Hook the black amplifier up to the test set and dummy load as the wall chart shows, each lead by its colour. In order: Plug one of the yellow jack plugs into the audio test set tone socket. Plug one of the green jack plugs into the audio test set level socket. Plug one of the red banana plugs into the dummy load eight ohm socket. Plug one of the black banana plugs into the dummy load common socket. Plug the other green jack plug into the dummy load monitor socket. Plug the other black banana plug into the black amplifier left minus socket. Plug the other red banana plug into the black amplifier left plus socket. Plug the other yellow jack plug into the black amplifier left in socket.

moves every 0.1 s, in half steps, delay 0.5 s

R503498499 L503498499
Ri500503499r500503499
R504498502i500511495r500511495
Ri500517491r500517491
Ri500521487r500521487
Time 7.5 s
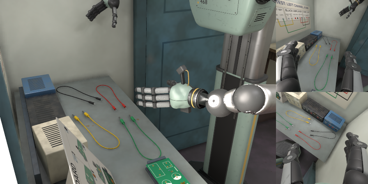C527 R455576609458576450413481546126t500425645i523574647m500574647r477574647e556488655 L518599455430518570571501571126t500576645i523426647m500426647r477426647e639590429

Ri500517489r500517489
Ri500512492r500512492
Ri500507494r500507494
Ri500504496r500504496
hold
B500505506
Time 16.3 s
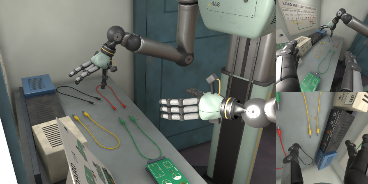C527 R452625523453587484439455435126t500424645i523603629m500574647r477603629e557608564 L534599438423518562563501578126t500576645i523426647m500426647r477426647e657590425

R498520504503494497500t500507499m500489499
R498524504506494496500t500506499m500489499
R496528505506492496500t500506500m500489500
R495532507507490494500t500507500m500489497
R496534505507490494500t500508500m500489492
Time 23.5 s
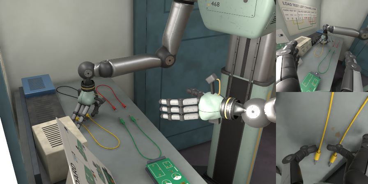C527 R448668521499600498446498416024t500478629i523603629m500520630r477601631e534605551 L534599438423518562563501578126t500576645i523426647m500426647r477426647e657590425

R492498514
R492498514
R493498512
R494498508
hold
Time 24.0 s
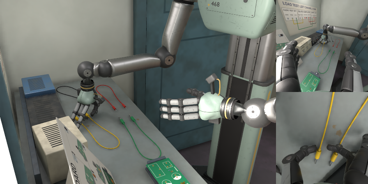C527 R447668523499600498447498416024t500478629i523603629m500520630r477601631e533605552 L534599438423518562563501578126t500576645i523426647m500426647r477426647e657590425

hold
Rr500502498
Rr500503497
Rt500502500m500498500r500502498
R503500503t500505500m500495500
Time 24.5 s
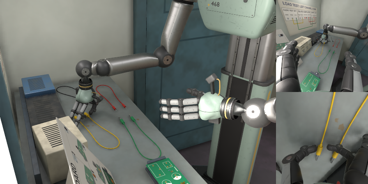C527 R445668526499600498446498416024t500478629i523603629m500520630r477601631e532604552 L534599438423518562563501578126t500576645i523426647m500426647r477426647e657590425

R505500504
Rt500504500m500495500
Rt500504500m500495500
R501498503m500495500
Rt500504499m500495500
Rt500504499m500495500
Rt500502498i500499501m500495497r500502498
Rt500509494i500496504m500484489r500499500
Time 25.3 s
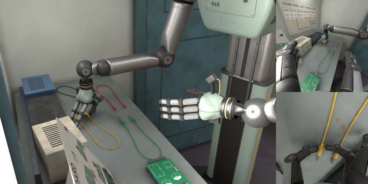C527 R446668526499600498446498416013t500483629i523603629m500514631r477600631e533605552 L534599438424518562563501578126t500576645i523426647m500426647r477426647e657590425

Rt500515489i500494505m500476480r500497503
Rt500517488i500494505m500474479r500495504
Rt500519487i500494505m500473480r500495504
Rt500519486i500494505m500477486r500494504
Rt500514491i500493505m500484491r500494504
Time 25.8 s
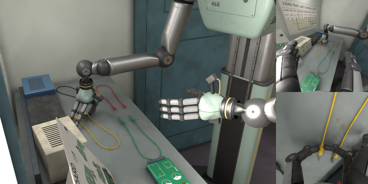C527 R446668526499600498446498416008t500485629i523602630m500511631r477599632e533605552 L534599438423518562563501578126t500576645i523426647m500426647r477426647e657590425

Rt500499502i500507494m500504506r500510492
Rt500502502m500502505
Rt500504501
Rt500504498m500500501r500504496
R500500500t500511493i500498501m500489494r500498501
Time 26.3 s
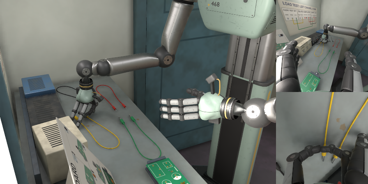C527 R446668526499600498446498416000t500490627i523593637m500502626r477590639e533605552 L534599438424518562563501578126t500576645i523426647m500426647r477426647e657590425

Rt500517487i500495504m500480485r500494505
Rt500518485i500494505m500477482r500494505
R501500503t500517486i500494505m500478482r500494505
Rt500516487i500494505m500478482r500494505
Rt500514488i500493505m500479483r500493505
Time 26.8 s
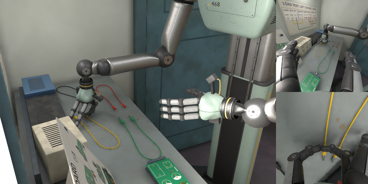C527 R446668526499600498446497416000t500489630i523602630m500503628r477602630e533605552 L534599438423518562563501578126t500576645i523426647m500426647r477426647e657590425

Rt500510491i500493504m500484488r500493504
Rt500507493i500494504m500488491r500494504
Rt500503495i500500501m500494494r500501500
Rt500493499i500508494m500508500r500508494
Rt500485502i500513490m500520503r500513490
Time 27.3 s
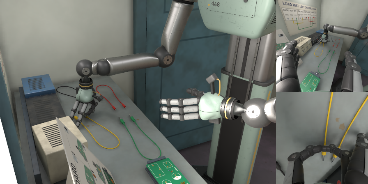C527 R445668526499600498446498416000t500491628i523593637m500503628r477593637e533605552 L534599438423518562563501578126t500576645i523426647m500426647r477426647e657590425

Rt500484503m500521505r500512491
Rt500489501i500510492m500517504
Rt500495500i500507494m500510503
Rt500499500i500504496m500506503r500501499
Ri500502498m500503503r500502498
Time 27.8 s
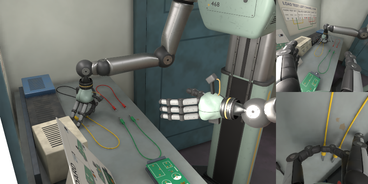C527 R445668526499600498446498416005t500486627i523592638m500508627r477594636e533605552 L534599438424518562563501578126t500576645i523426647m500426647r477426647e657590425

R502500501t500501500m500499501
R502496501t500501500m500496499
Rt500502500m500496499
Rm500497499
R504494500
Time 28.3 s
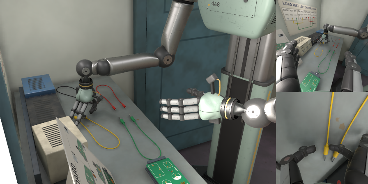C527 R445668526499600498446498416032t500476628i523602630m500525631r477601631e533605552 L534599437424518562563501578126t500576645i523426647m500426647r477426647e657590425

R507488499m500499500
R508480497t500501500m500499500
R511476494m500499500
R511478494t500501500m500499500
R510484498
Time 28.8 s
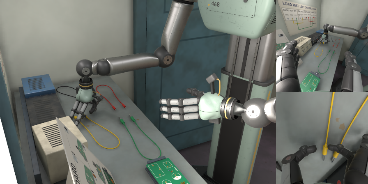C527 R446667526499600498446498416027t500477629i523603629m500521631r477601631e533605552 L534599438424518562563501578126t500576645i523426647m500426647r477426647e657590425

R504490500
R502496501
hold
hold
hold
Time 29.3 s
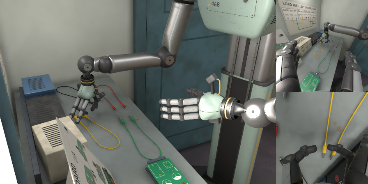C527 R448662525499600498446498416025t500478629i523603629m500520631r477601631e535605552 L534599438424518562563501578126t500576645i523426647m500426647r477426647e657590425

R499500502500498500500
R497500503
R494502504500496500500
R494504504500492500500
R492504503500490500500
R492504503500492500500
R492504503499492502500
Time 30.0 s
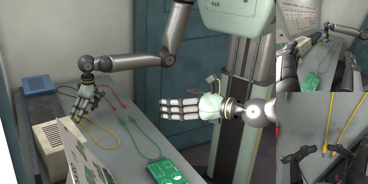C527 R448662525499600498447498415024t500478629i523603629m500520631r477601631e535605552 L534599438423518562563501578126t500576645i523426647m500426647r477426647e657590425

R492506503499492502500
R491504505500492500500
R491504505500492500500
R492506503500492500500
R494506504502492501500
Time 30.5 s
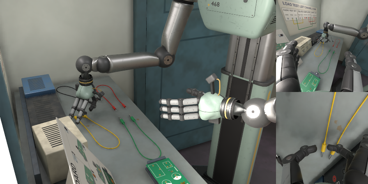C527 R446663525499600498452498412024t500478629i523603629m500520631r477601631e533605552 L534599438423518562563501578126t500576645i523426647m500426647r477426647e657590425

R495504502
R499508502
R502510501r500502499
R502496501r500502498
hold
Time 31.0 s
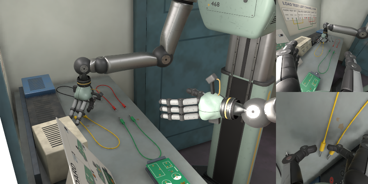C527 R443665526499600498460498408024t500478629i523603629m500520631r477601631e530604552 L534599438423518562563501578126t500576645i523426647m500426647r477426647e657590425

hold
hold
Rr500503498
hold
hold
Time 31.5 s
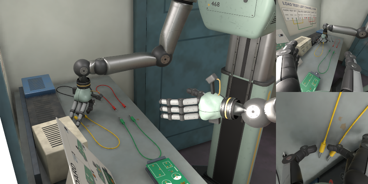C527 R443667526499600498461498408024t500478629i523603629m500520631r477601631e530604552 L534599438424518562563501578126t500576645i523426647m500426647r477426647e657590425

R500500500r500501499
R500502500r500500499
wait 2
Rr500505496
R501498503r500504496
hold
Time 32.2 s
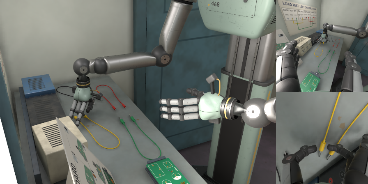C527 R443666526499600499462498408024t500478629i523603629m500520631r477601631e530604552 L534599438424518562563501578126t500576645i523426647m500426647r477426647e657590425

Rr500504496
R501498503r500502498
hold
hold
Rr500502498
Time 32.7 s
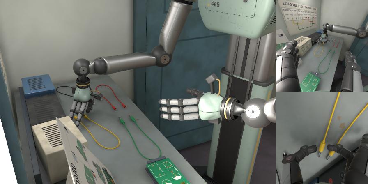C527 R443667526499600499461498408024t500478629i523603629m500520631r477599633e530604552 L534599438424518562563501578126t500576645i523426647m500426647r477426647e657590425

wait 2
R504500502
R504502502
R503504503498498499500
R503508503
R504508502
R502508501
R502510501
R499510502
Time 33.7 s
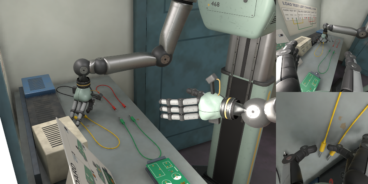C527 R443667526499600498462498408024t500478629i523603629m500520631r477596635e530604552 L534599438424518562563501578126t500576645i523426647m500426647r477426647e657590425

R501510503
R502498501r500505496
R502498501r500505495
Rr500505495
Rr500504496
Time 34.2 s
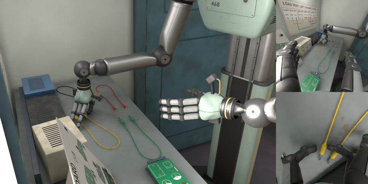C527 R443670527499600498462498407024t500478629i523603629m500520631r477596635e530604552 L534599438423518562563501578126t500576645i523426647m500426647r477426647e657590425

hold
Rr500507494
Rt500499501
Rr500504496
R502502501
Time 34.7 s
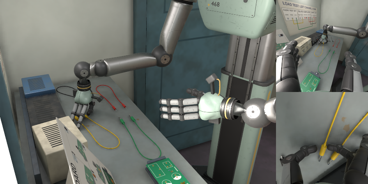C527 R443670527499600498462498407024t500479628i523603629m500520631r477598633e530604552 L534599438424518562563501578126t500576645i523426647m500426647r477426647e657590425

hold
Rr500503497
Rr500504496
Rr500504496
Rr500503497
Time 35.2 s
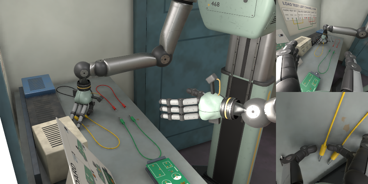C527 R443670527499600498462498407024t500479629i523603629m500520631r477601631e530604552 L534599438423518562563501578126t500576645i523426647m500426647r477426647e657590425

R500502500t500503501m500496500
R500502496t500504500m500495500
R498502495m500495500
Rt500504500m500495500
Rm500495500
Rt500503501m500495500
Rt500498500m500499499
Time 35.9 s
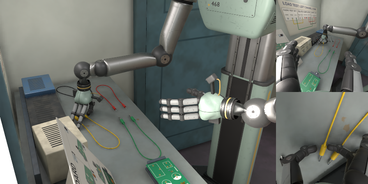C527 R443670526499600498462498408022t500479629i523603629m500519631r477599633e530604552 L534599438423518562563501578126t500576645i523426647m500426647r477426647e657590425

Rt500505496i500497503m500489493r500502498
Rt500512492i500494505m500480485r500499501
Rt500516489m500475481r500496503
Rt500515491i500494505m500478485r500494504
Rt500516491i500494505m500477485r500493505
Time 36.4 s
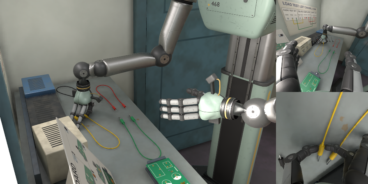C527 R443670526499600498462498407013t500483629i523603629m500513631r477599633e529603552 L534599438423518562563501578126t500576645i523426647m500426647r477426647e657590425

Ri500494505r500493505
Ri500494505
Ri500493505m500476483r500493504
hold
Rr500493504
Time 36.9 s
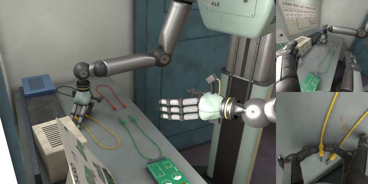C527 R443671526499600497462497407007t500485626i523597634m500509628r477596635e529604551 L534599438423518562563501578126t500576645i523426647m500426647r477426647e657590425

hold
R503504503503500497500i500495504r500493504
hold
hold
hold
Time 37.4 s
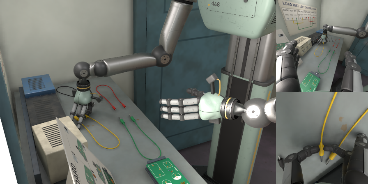C527 R443670525499600497462496408006t500486627i523594637m500510629r477592637e530604551 L534599437423518562563501578126t500576645i523426647m500426647r477426647e657590425

hold
Rr500493504
hold
hold
hold
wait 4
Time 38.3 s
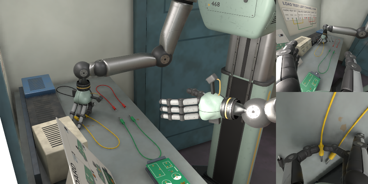C527 R443670525499600496462496408006t500486627i523592638m500509629r477590638e530604551 L534599437423518562563501578126t500576645i523426647m500426647r477426647e657590425

hold
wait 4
Ri500504497r500505497
Ri500510491r500515489
Ri500512490r500515488
Ri500512489r500513489
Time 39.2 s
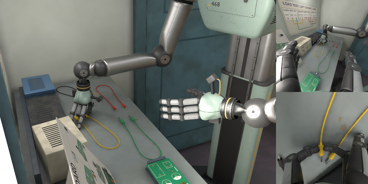C527 R443670525499600496462496408006t500486627i523592638m500509629r477590638e530604551 L534599437423518562563501578126t500576645i523426647m500426647r477426647e657590425

Ri500508492r500504495
Ri500500499r500506494
Ri500497503
hold
hold
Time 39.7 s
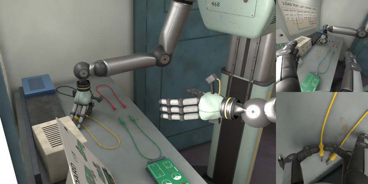C527 R443671526500600497462497408006t500486627i523600632m500510629r477601631e530604551 L534599438424518562563501578126t500576645i523426647m500426647r477426647e657590425

R500492500
R500480500
R504460495498498506500
R510444487495494513500
R520434474491486522500i500499501r500505494
R529430462489480530500
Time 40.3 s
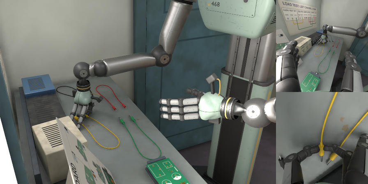C527 R443670526500600498462498407006t500486627i523600632m500510629r477602630e529604551 L534599438424518562563501578126t500576645i523426647m500426647r477426647e657590425

R534432456488476538500
R539436449486474542500
R545444441489470541500r500504496
R547454435494466534500
R552472424501460524500
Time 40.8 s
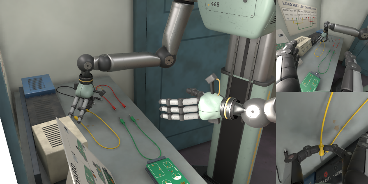C527 R445659523491599494468491406006t500486627i523600631m500509629r477605627e536605552 L534599438424518562563501578126t500576645i523426647m500426647r477426647e657590425

R552490418506458511500
R550508419515460500500
R545522424525464491500
R538532436534470482500
R531540443539474475500
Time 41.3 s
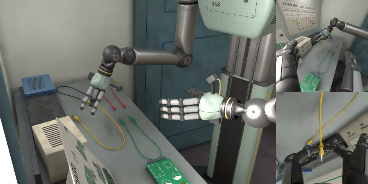C527 R455643507460589479500477403006t500486627i523599632m500509629r477605627e555608562 L535599437424518562563501578126t500576645i523426647m500426647r477426647e657590425

R525542447538476473500
R519542451536480472500
R504538456529484478500
R488534462520488484500
R478528471508494491500
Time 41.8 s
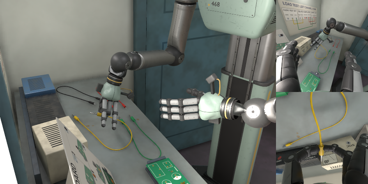C527 R468647484472595486536497407006t500486627i523599632m500509629r477607625e540607557 L534599438423518562563501578126t500576645i523426647m500426647r477426647e657590425

R472520479
R475510487500500500500
R483502493
R491500496
hold
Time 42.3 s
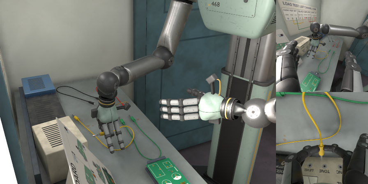C527 R470659472493599510552512415006t500486627i523599632m500509629r477607625e527600537 L534599437423518562563501578126t500576645i523426647m500426647r477426647e657590425

R499498502
hold
hold
hold
hold
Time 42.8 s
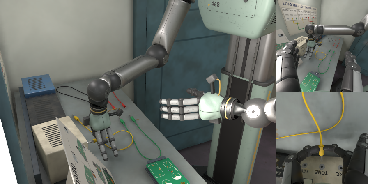C527 R465661469494599510552512415006t500486627i523599632m500509629r477607625e523597534 L534599437423518562563501578126t500576645i523426647m500426647r477426647e657590425

R499498502
R497498501
R494498498
R493498497
R491498496
R491498496
R491498496
R493498497
R493496497498500499500
